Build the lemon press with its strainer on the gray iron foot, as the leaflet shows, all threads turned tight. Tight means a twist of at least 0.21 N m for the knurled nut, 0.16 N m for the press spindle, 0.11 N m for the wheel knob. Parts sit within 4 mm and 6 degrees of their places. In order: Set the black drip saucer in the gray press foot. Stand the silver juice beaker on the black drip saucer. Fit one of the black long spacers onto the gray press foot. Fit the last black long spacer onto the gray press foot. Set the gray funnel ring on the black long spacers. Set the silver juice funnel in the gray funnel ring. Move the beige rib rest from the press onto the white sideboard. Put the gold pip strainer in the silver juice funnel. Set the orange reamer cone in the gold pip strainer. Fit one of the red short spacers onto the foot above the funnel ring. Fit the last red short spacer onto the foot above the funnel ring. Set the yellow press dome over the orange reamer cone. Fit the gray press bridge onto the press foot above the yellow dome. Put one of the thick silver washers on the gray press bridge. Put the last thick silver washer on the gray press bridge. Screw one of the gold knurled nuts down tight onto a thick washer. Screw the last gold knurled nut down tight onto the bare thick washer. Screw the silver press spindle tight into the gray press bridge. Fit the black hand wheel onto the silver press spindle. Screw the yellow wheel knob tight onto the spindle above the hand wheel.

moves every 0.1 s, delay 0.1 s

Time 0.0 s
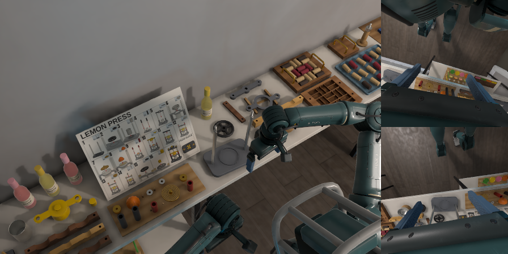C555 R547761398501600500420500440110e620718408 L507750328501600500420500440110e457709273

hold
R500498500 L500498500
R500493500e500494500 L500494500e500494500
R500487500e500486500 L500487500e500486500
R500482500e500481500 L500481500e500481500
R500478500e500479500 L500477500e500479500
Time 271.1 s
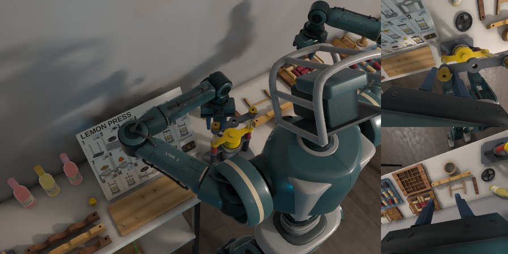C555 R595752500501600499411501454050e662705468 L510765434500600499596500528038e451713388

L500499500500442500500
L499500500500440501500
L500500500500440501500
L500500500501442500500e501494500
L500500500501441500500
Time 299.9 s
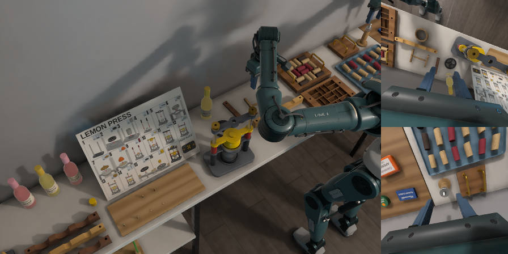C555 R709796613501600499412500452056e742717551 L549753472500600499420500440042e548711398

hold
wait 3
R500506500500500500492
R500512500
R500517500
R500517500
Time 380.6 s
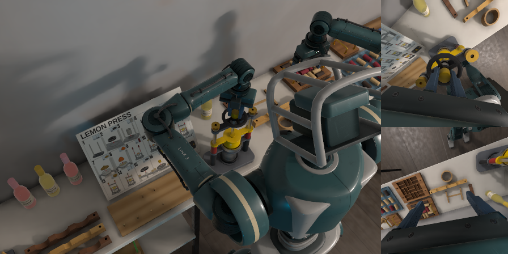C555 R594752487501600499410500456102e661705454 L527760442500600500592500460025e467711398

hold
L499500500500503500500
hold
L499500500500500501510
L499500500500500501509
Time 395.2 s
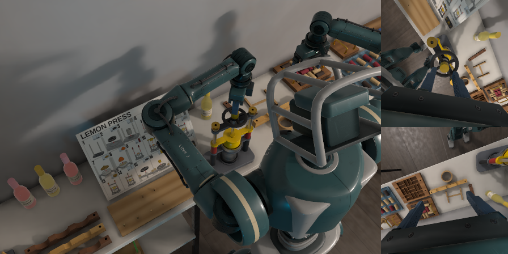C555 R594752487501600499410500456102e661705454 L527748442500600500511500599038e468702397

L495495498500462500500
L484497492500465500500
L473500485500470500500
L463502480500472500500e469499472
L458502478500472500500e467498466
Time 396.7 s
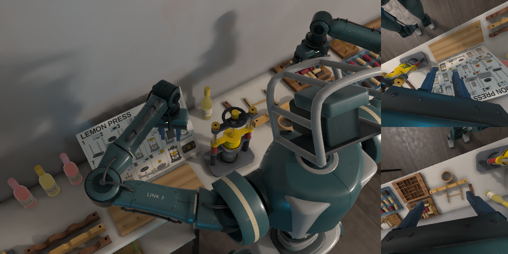C555 R594752487501600499410500456102e661705454 L468751410500600500400500499038e436706342

L456503477500472500500
L456503477500473500500
L457503477500474500500
L461503479500476500500
L470502484500481501500
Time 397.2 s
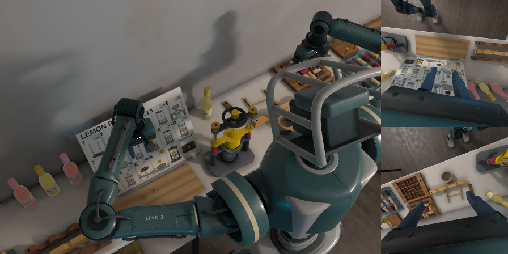C555 R594752487501600499410500456102e661705454 L445752397501600500413501451038e437710323

L481501490499488501500
L491500496499494500500
L497500499500498500500
hold
hold
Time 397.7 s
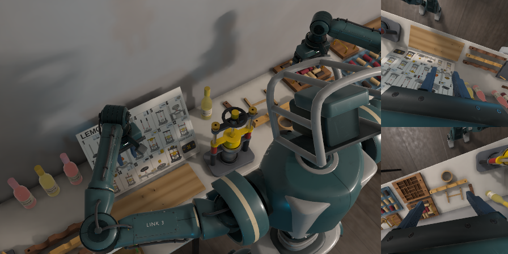C555 R594752487501600499410500456102e661705454 L439753394500600499420500441038e437711320

hold
hold
hold
hold
hold
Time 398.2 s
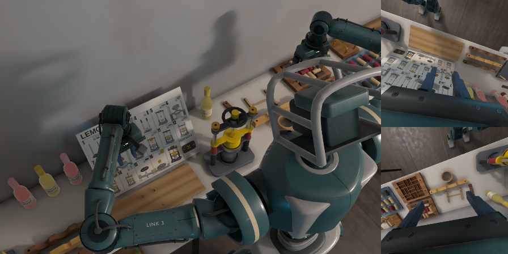C555 R594752487501600499410500456102e661705454 L439753394500600499419500441038e437711320

hold
hold
hold
hold
hold
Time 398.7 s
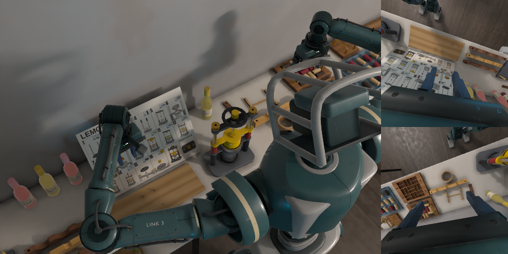C555 R594752487501600499410500456102e661705454 L439753394500600499419500441038e437711320

done
